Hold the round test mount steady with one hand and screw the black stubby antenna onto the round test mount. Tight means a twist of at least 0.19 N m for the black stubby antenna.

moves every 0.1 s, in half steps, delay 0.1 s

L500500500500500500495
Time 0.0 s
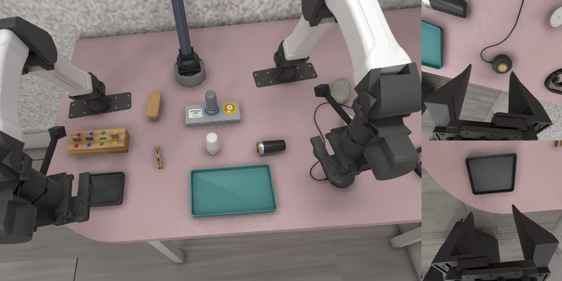C560 R413652306500600503599500516075 L559653329499600502599500516075

R507494504494494495500 L494500503500492503500
R520482510487482488500 L488498508500478506489
R536470519478470477500 L477498514501460511500
R552458526469460469500 L470498518502446515500
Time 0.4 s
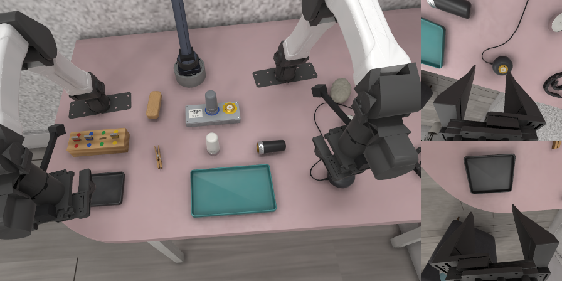C560 R415650307504600499598496521075 L558653330497600502597502523060

R561452531463452464500 L463498520502436518500
R565450532460448464500 L459498522504432520500
R567450536458444462500 L456500522508428521500
R567450539458444462500 L456504522510428522500
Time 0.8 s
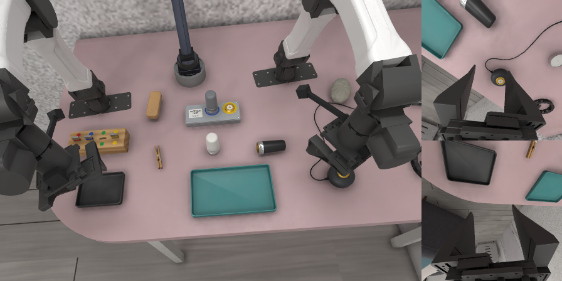C560 R425642311528594481585485550075 L552653333486599501581511557060

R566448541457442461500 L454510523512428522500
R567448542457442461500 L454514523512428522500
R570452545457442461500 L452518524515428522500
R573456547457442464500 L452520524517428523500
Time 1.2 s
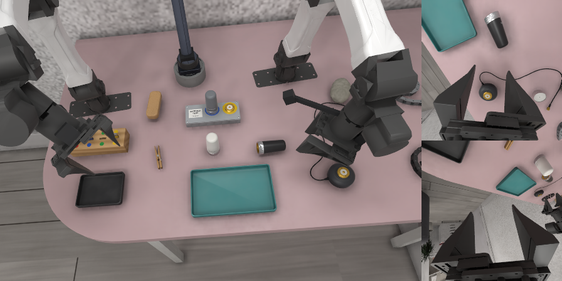C560 R437633318556578473559485579075 L544655337473596499548514587060

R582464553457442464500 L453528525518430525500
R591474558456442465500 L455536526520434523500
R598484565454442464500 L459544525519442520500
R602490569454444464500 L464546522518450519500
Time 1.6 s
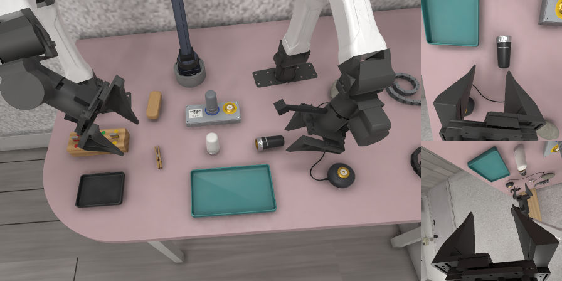C560 R451627327579557479526499596075 L535660342461592497508507599060

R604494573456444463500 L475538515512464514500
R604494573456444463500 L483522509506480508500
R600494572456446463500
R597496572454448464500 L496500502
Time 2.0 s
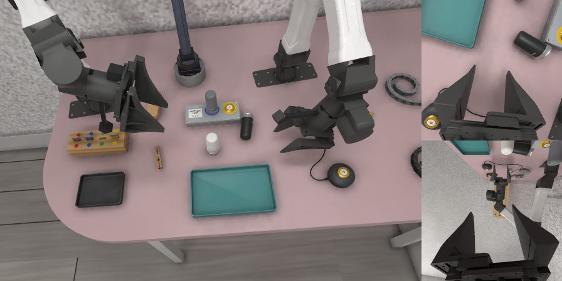C560 R470626338594534496496523597075 L532666344455589494488500599060

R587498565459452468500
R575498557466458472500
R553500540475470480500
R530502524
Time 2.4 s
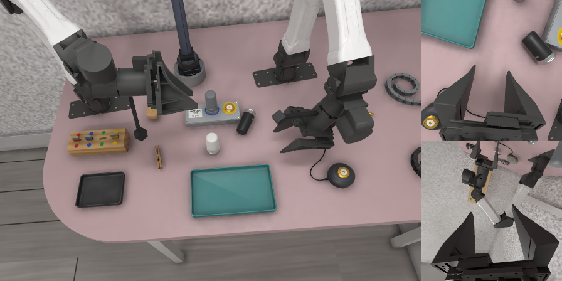C560 R484625348597517516478547585075 L532666344455589494488500599060

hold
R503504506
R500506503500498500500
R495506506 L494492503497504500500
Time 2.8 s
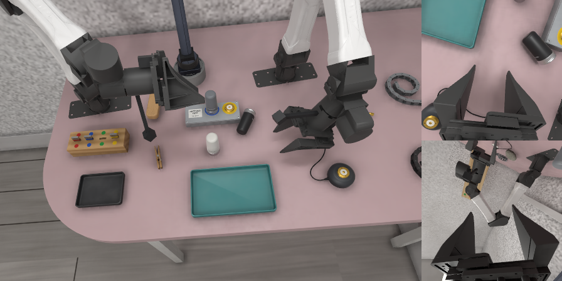C560 R486625350597515519476551582075 L532666344455589494488500599060

R489502509501498499500 L493480505494512497500
R481498509 L489472509488524495500
R475496507501500496500 L486472509484536491500
R479496505 L481478512477548487500
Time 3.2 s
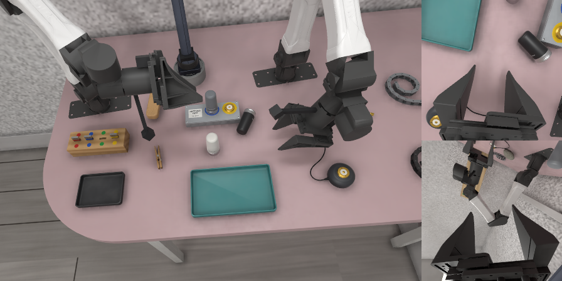C560 R484625351597514520476551583075 L530664345456590495497504600060

R486500504 L478488515471560484500
L475494518469566483500
L477498520469568483500
L477498517468570482500
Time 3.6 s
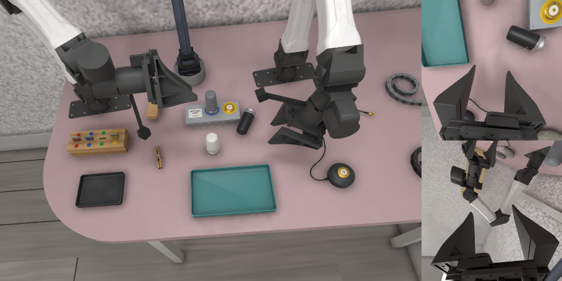C560 R482625351597513519477551583075 L527662348462592495532518593060

L478498515465570482500
L477498514465570482500
L477500517467570483500
L475502518469570483500
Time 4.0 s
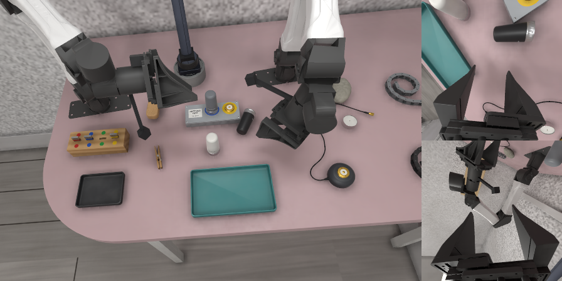C560 R482625351597513519477551583075 L523662351469595490568529567060

L474504523469570483495
L473506521468570482500
L471506523467570483492
L471506520467570483500
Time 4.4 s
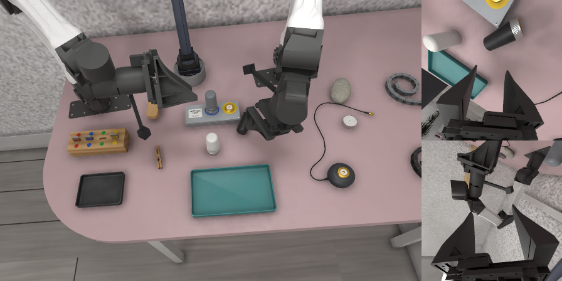C560 R482625351597513519477551583075 L518662354473595485591530527050

L471506520468568485500
L471508520469568483500
L471510520469566483500
L473512518471560484500
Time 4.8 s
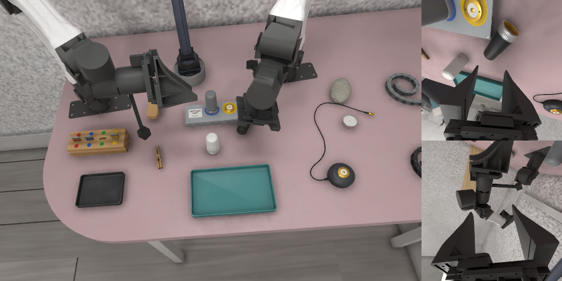C560 R482625351597513519477551583075 L513664358474594477596522483050

L477512517474550487497
L484510512481536491497
hold
hold
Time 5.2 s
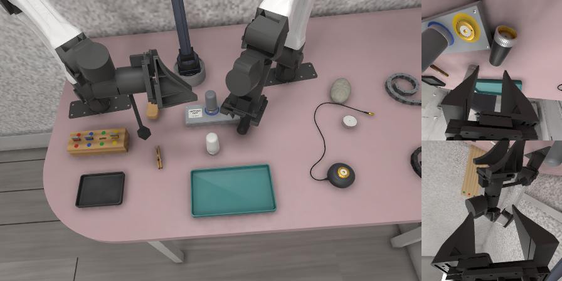C560 R482625351597513519477551583075 L509665360474592472588511455047

hold
hold
L501502501499502499500
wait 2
L499502499
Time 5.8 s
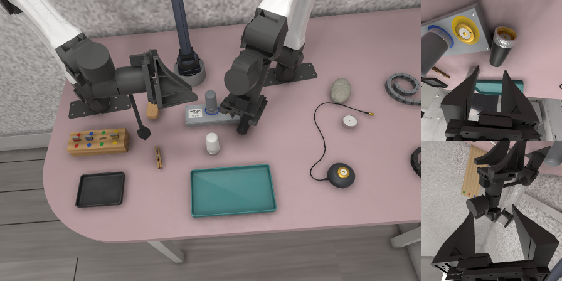C560 R482625351597513519477551583075 L509666361474592472588511453047

L500510492
L499520486
L501532482
L501538482
L502540486
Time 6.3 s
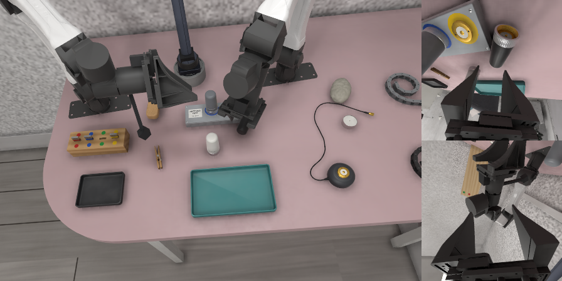C560 R482625351597513519477551583075 L509668359474592471588510453047

L501538493
L501536499
L503530500
L503520500
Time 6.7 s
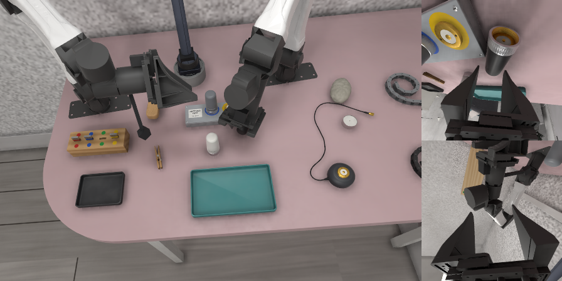C560 R482625351597513519477551583075 L509674357474592471588510453047

hold
hold
L501504501501502501480
hold
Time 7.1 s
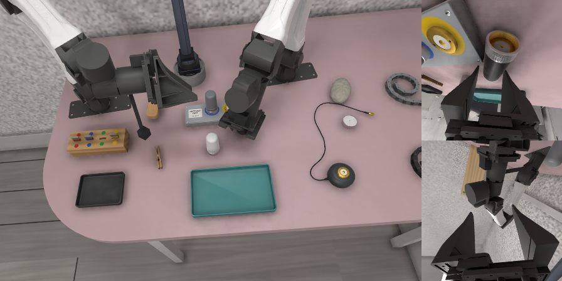C560 R482625351597513519477551583075 L509676357474592471588510453047

hold
L501504501501500499494
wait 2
L513494495501490499500
L522484490503478497500
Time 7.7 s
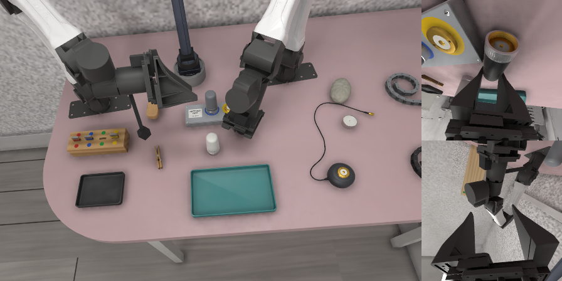C560 R482625351597513519477551583075 L509676357473592471587510453030

L535476486506462497500
L541472478504450496500
L545478474504438496500
L548486474504428496500
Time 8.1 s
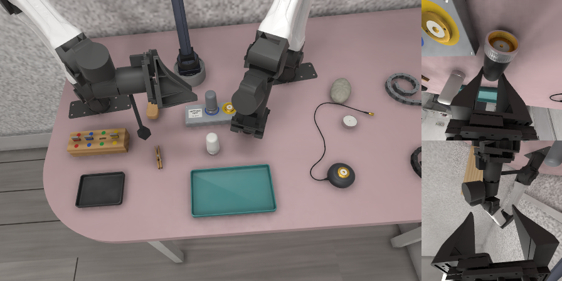C560 R482625351597513519477551583075 L514674355481594470595509470030

L550494475504424493500
L550498475504422493500
L550498475502422491500
L551496476500422492500
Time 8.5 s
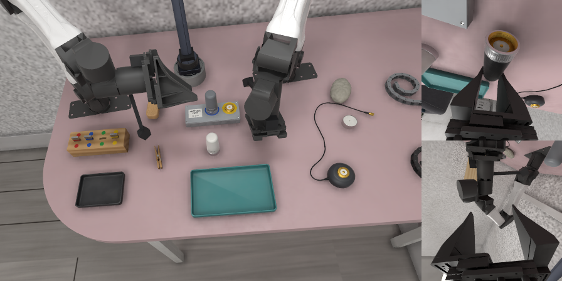C560 R482625351597513519477551583075 L523673351499595469599505513030

L550496478497424492500
L550496478494424492500
L544500478494430492500
L539504481495440493500
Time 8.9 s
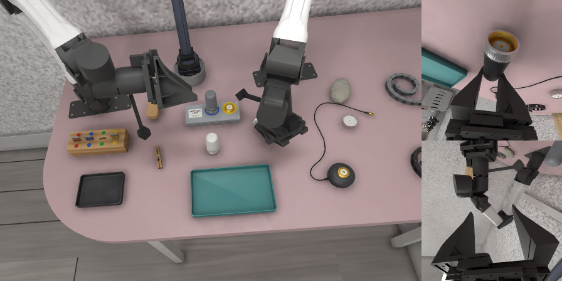C560 R482625351597513519477551583075 L531673348518594472583501556030

L530510484497454494500
L522516488497466497500
L512520492497480497500
L505520494
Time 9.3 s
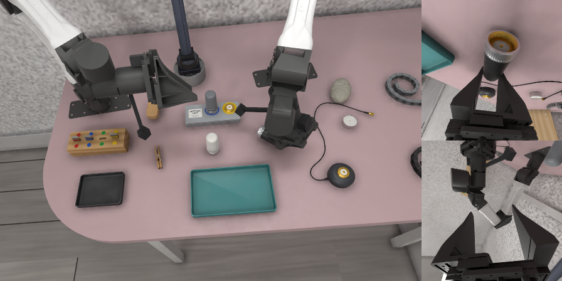C560 R482625351597513519477551583075 L537675345529593478562500578030

hold
L503508500500498500518
L503506500
hold
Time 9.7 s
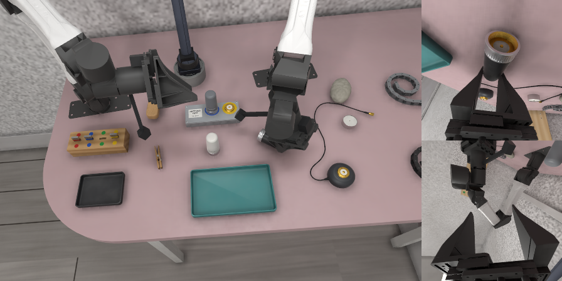C560 R482625351597513519477551583075 L537677345530593478559500581032

hold
L500506503504498501500
L499506504512498514500
L496504504521500527500
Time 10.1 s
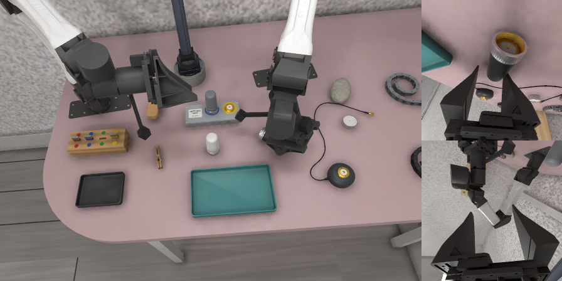C560 R482625351597513519477551583075 L537677345530593478559500581048

L494500500526500540500
L492498500531500547500
L492498503534500549500
L492498506535500548500
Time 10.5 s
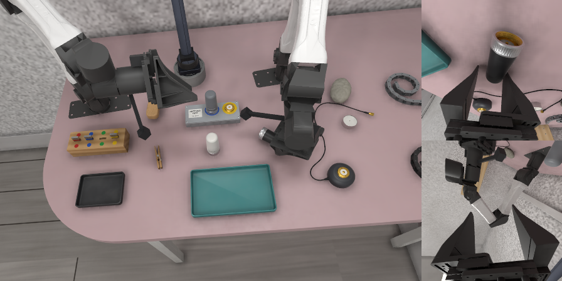C560 R482625351597513519477551583075 L537678345511599492559500581048

L493498507535500548500
R497500503 L493496505535500548500
L494498503533500546500
L494498503530500544479
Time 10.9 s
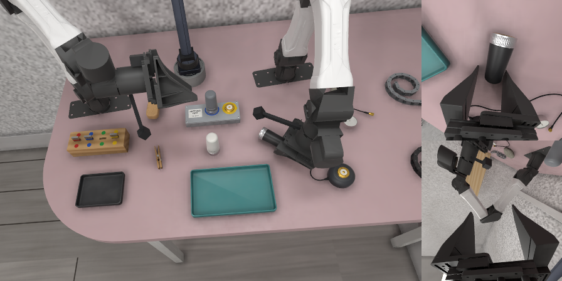C560 R482625352597513520477551583075 L535677347482598513559499581048

L494500503521500530500
L496502504512500516500
L497504506506500505493
L499504504
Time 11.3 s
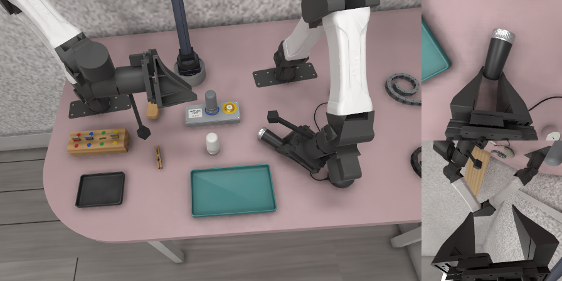C560 R482624351597513519477551583075 L535676347464590525559501581031

hold
L499504504504500501504
hold
hold
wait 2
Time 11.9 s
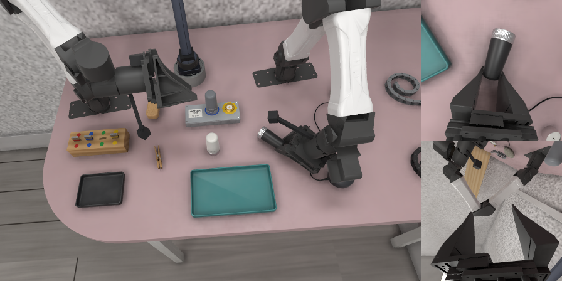C560 R482624351597513519477551583075 L535676347464590525559501581031

L499504504503500503511
hold
hold
hold
